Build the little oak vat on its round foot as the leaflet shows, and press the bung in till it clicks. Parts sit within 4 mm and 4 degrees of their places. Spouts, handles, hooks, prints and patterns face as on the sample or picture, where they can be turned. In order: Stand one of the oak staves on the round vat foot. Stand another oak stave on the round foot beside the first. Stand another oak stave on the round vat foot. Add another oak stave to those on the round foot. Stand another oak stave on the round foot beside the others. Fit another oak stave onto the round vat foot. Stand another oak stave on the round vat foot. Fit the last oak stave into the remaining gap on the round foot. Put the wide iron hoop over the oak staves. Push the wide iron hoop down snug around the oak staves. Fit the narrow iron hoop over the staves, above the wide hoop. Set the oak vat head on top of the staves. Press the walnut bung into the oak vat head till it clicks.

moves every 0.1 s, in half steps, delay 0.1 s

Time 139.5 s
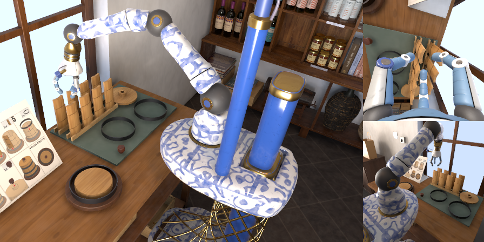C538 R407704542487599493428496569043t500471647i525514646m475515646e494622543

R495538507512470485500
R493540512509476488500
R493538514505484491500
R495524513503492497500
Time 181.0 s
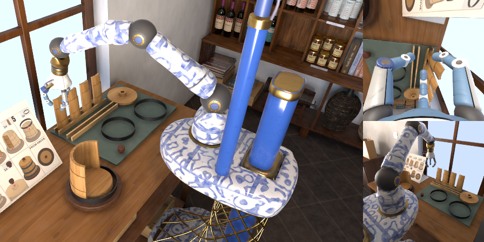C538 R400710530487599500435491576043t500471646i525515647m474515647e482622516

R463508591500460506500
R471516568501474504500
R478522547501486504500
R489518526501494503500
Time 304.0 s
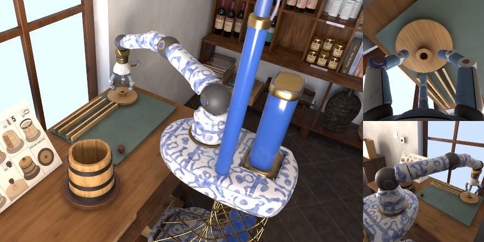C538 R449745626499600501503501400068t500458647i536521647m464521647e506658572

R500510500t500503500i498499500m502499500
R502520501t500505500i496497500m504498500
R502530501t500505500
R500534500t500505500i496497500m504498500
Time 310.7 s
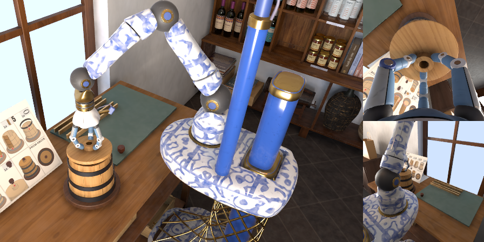C538 R443709472504600493503493400035t500475646i523513647m478513646e499603513

R501504496513500505500
R501504498511500504500
R500508500
R500510500
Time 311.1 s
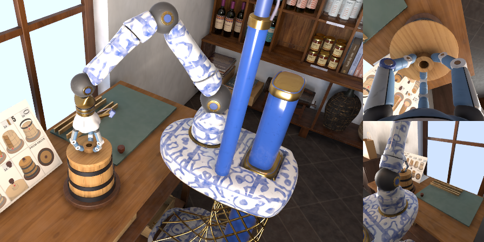C538 R443711472501600502503502400035t500475646i523513647m478513646e499603508

hold
R500506500
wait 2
Rt500508497i489494496m510495496
R501502503t500499500i499500500m501500500
R501500503i501500500m499500500
R500498500t500498500i501500500m499501500
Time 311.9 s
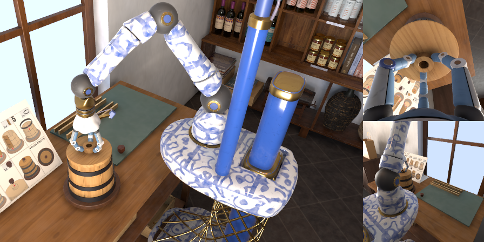C538 R443711472501600502503502400037t500475646i524514647m478513646e499603508

R500482500t500498500i502501500m499501500
R501466503t500498500i502501500m498501500
R508462514t500492500i507504499m493504500
R513468528t500491500m492504500
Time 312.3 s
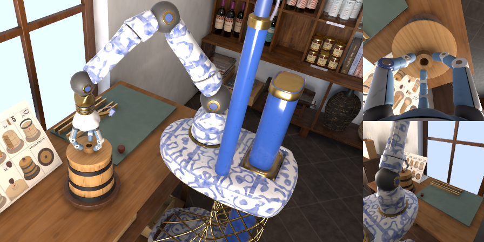C538 R443707472501600502503502400041t500472646i526515647m476514646e501601508

R521482552i505503500
R530494575
R537500590
R540504600
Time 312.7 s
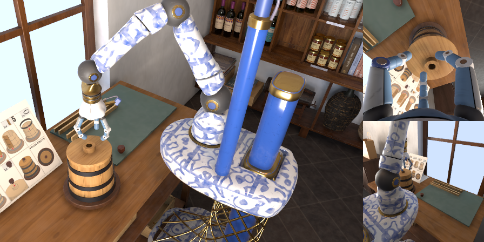C538 R448703483500600502503502400057t500463647i532518647m469518646e509596512

R539522597
R535542590500500500500e516500538
R530568577498500499500e493512542
R524586558e471524538
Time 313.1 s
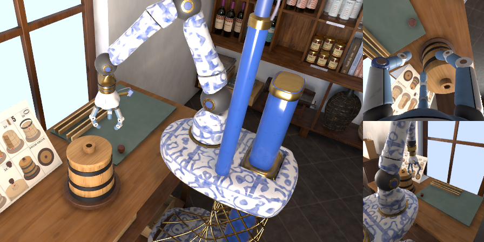C538 R456708504500600502503502400058t500463647i532518647m468518646e516594519

R518598543
R515602535
R512602530499500502500
R511594528
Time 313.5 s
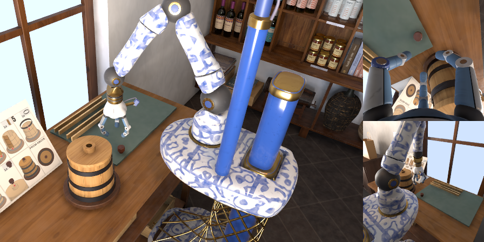C538 R460729514501600500503500400058t500463647i532518647m468518646e507601527

R511572528
R510550525
R507528515
R504512508
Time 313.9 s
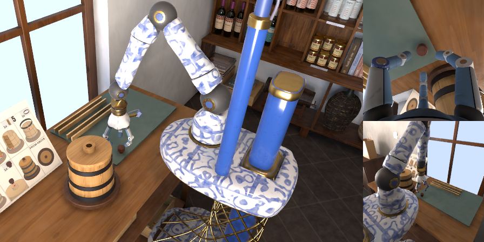C538 R462744519500600499503499400058t500463647i532518647m468518646e498610531

hold
hold
hold
R503510503t500505500i495498500m504498500
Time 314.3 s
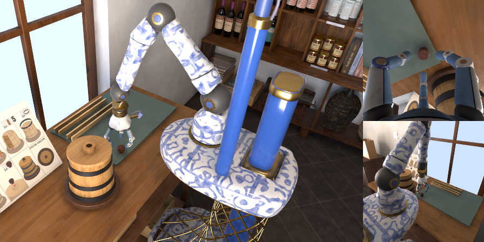C538 R463747521500600500503500400058t500463647i532518647m468518646e497611531

R507520505
R505528504t500505500i495497500
R504532501t500505500i495497500m504498500
R500526500t500505500i495497500m504498500
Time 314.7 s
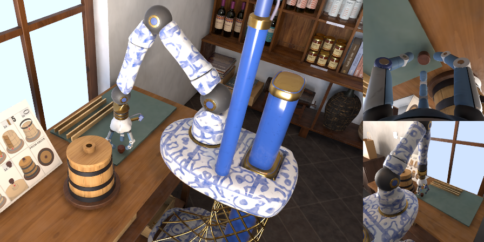C538 R464752522500600500503500400048t500468646i527516647m472516646e494613531

R500518500t500505500i495497500
R500510500t500505500i495497500m504498500
Rt500505500i495497500m504498500
Rt500505500i495497500
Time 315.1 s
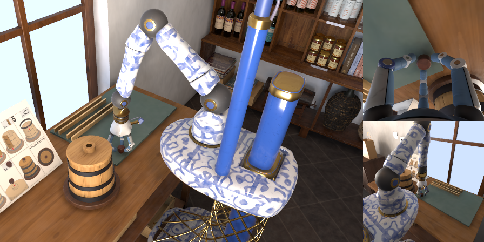C538 R464755522500600500503500400038t500474646i523513647m475514646e491616530

Rt500505500i495497500m504498500
Rt500505500i495497499m504498500
Rt500505500i495497499m504498500
Rt500503498i495497497m504497498
Rt500509495i487492493m511493494
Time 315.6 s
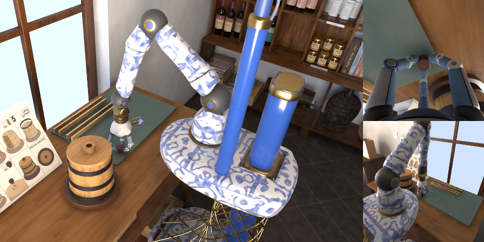C538 R464755522500600500503500400028t500479647i518510647m479513647e491616530

R500502500t500515492i480488488m519489489
Rt500516492i480488488m520489489
R500496500t500515493
R501480498m519489490
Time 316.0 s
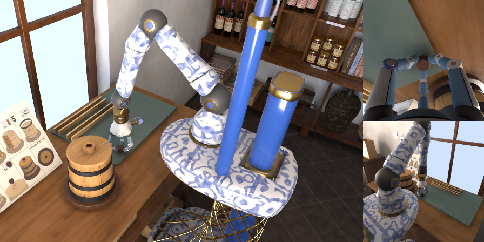C538 R464756522500600500503500400025t500480646i516509646m480511646e491616530

R501460498
R499434496
R495414490
R492400480
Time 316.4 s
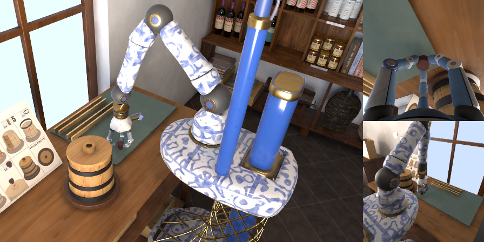C538 R464749521500600500503500400025t500480646i516509646m480511646e497611531

R489396472
R486392467
R485392465
R484394462
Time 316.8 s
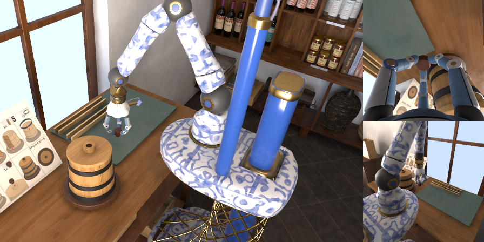C538 R461725516499600500503500400025t500480646i516509646m480511646e512599527

R481394459
R476408442
R467426426
R461452409
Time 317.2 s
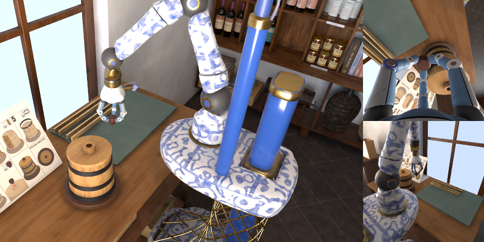C538 R458705508500600501503501400025t500480646i516509646m480511646e522591520

R458476399
R457492397
R460502405
R467504422
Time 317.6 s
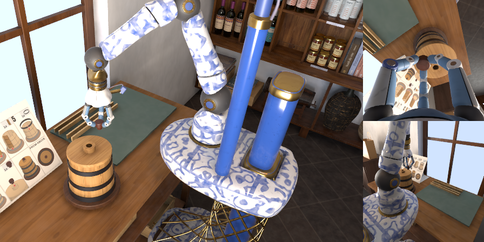C538 R449696485500600501503501400025t500480646i516509646m480511646e514594515

R476504444
R488502470
R494500487
R498500495
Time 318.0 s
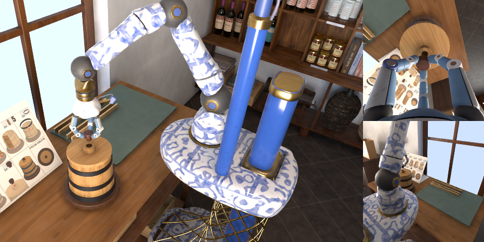C538 R444697473500600501503501400025t500480646i516509646m480511646e505598511

hold
hold
hold
R502510501501500504500i481490489
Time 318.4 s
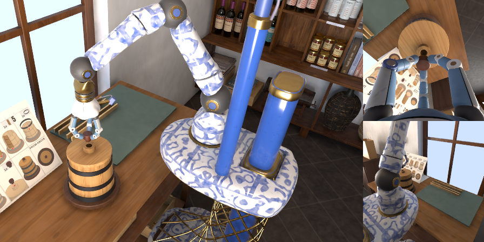C538 R443697472500600500503500400025t500480646i516509646m480511646e505598511

R504522501500500506500
R504524499500500506500
R502522501
R500518500499500502500
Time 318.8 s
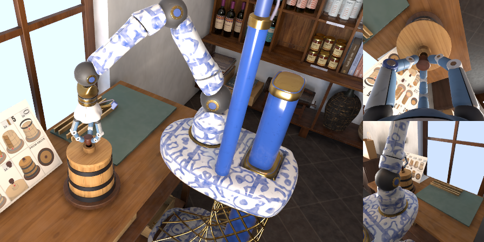C538 R444701472497600500503500400025t500480646i516509646m480511646e505598510

R500514500
R500512500
R500514500
hold
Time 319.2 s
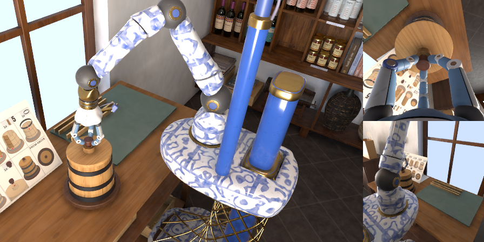C538 R444704472496600500503500400025t500480646i516509646m480511645e504599510

hold
hold
hold
R498510499t500518491i477487487m523488487
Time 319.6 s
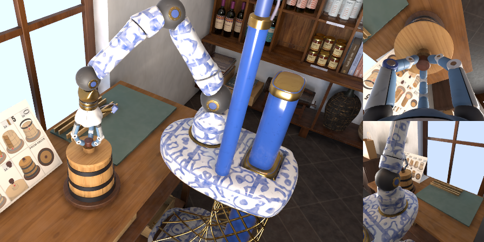C538 R444705472496600500503500400025t500480646i516509646m480511645e504599510

R498516499t500527483i467481475m533482476
R498520499t500529482i466480473m535481474
R498524499i465480473
R498528499i465480471m534480475
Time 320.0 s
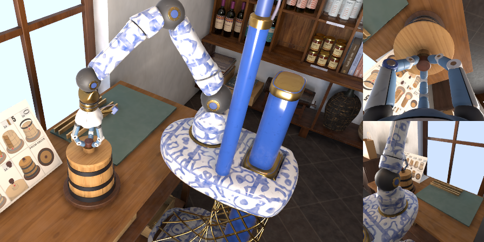C538 R444706472495600500503500400024t500482645i516509646m481512644e503599510

R498530499
R500530500
R500534500
R500534500i465481474
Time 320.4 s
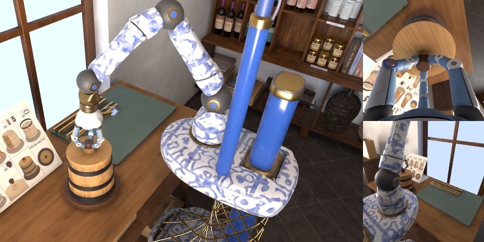C538 R444707472495600500503500400024t500482644i516509644m481512644e502600510

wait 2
R500522500
R500512500
R498506499
R500504500
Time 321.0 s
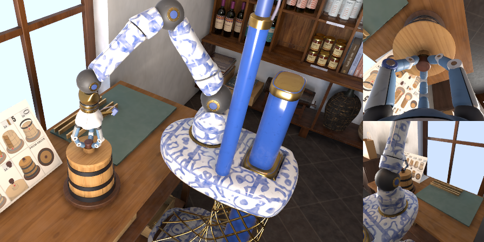C538 R444707472495600500503500400024t500481644i516509644m481512644e503600510

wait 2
R500504500t500522489i472484482m527484483
Rt500508497i490494495m510494496
R500502500t500499500i500500501m500500501
R500500500i501501500m499501500
R500486500t500499500i501501500m499501500
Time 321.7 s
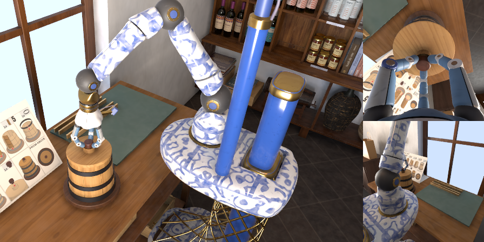C538 R444707472496600500503500400027t500479645i517509645m479512646e503600510

R500468500t500499499i501501499m499501499
R500446500t500494500i506504500m496503500
R500436500t500486501i512508501m489506501
R500444500t500483501i516509501m486508501
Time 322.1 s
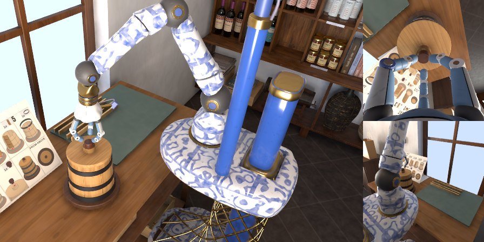C538 R444700472495600500503500400031t500478645i519511645m478514645e506597510

R500456500t500486501i512507501m489505501
R500474500
R500488500i504502500
R500496500i502501500
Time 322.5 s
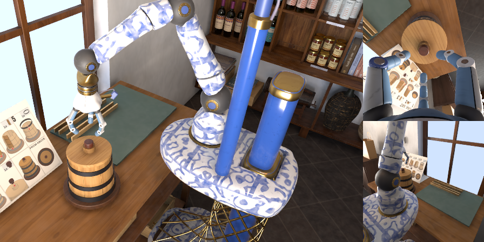C538 R444690472496600500503500400064t500460646i534519646m465520646e511595510

hold
hold
hold
hold
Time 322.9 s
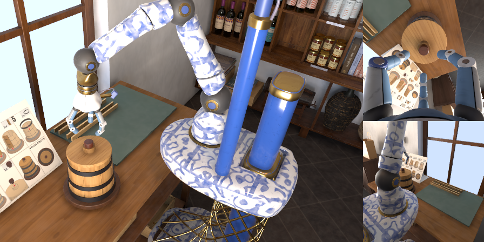C538 R444690472496600500503500400066t500460646i535520646m465520647e511595510

hold
hold
hold
hold
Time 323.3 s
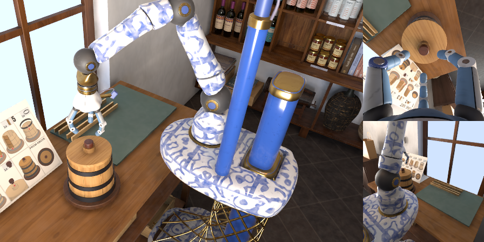C538 R444690472496600500503500400066t500460646i535520646m465520647e511595510

done
